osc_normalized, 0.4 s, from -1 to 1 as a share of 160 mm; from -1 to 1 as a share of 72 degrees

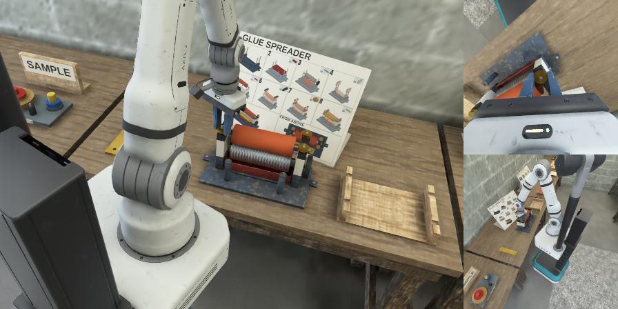R 401 84 157, 0 0 -100, 17 99 0, 26. Base. Camera -274 -363 794, 63 39 -67, 56 -82 6

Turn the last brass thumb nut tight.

[0.002, -0.001, -0.001, 0.000, 0.000, -0.411, 0.71, 0.000, 0.000, 0.000]
